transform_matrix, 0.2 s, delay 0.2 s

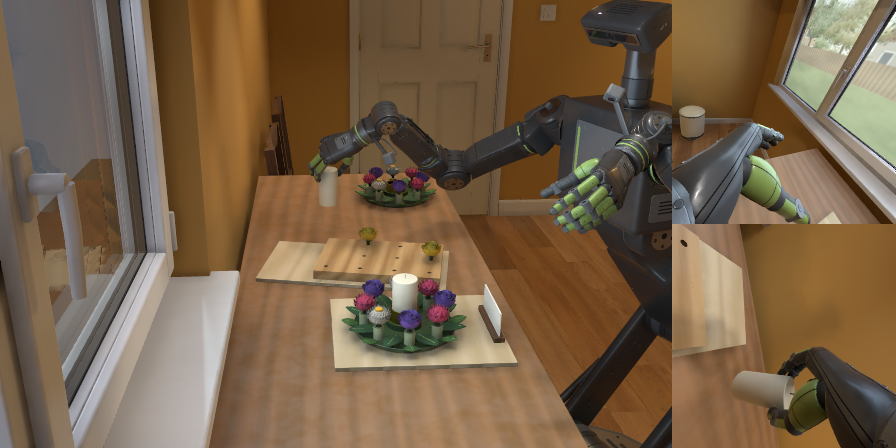R 563 -456 1021, 5 -64 -77, 100 8 0, 44, tips 15 18 124, 24 77 125, 6 76 125, -10 43 56, -22 41 51. L 441 330 1188, 78 -34 -53, -43 -90 -6, 96, tips 15 12 123, 21 -106 124, 4 -106 125, -13 -107 122, -28 -104 102. Base. Camera 1128 1278 1585, -30 -88 -36, -95 32 -1
right matrix: -0.056 0.997 0.050 0.563 0.765 0.075 -0.639 -0.456 -0.641 0.002 -0.767 1.021; gripper: 0.044; thumb: 0.015 0.018 0.124; index: 0.024 0.077 0.125; middle: 0.006 0.076 0.125; ring: -0.010 0.043 0.056; little: -0.022 0.041 0.051
left matrix: 0.459 -0.433 0.776 0.441 -0.281 -0.899 -0.336 0.330 0.843 -0.063 -0.534 1.188; gripper: 0.096; thumb: 0.015 0.012 0.123; index: 0.021 -0.106 0.124; middle: 0.004 -0.106 0.125; ring: -0.013 -0.107 0.122; little: -0.028 -0.104 0.102
base: 0.000 0.000 0.000

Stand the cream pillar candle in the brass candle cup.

right matrix: -0.029 0.999 0.016 0.482 0.766 0.033 -0.642 -0.522 -0.642 -0.007 -0.767 1.021; gripper: 0.029; thumb: 0.016 0.033 0.121; index: 0.023 0.068 0.124; middle: 0.006 0.070 0.123; little: -0.021 0.041 0.051
left matrix: 0.458 -0.433 0.776 0.441 -0.281 -0.899 -0.335 0.330 0.843 -0.064 -0.534 1.188
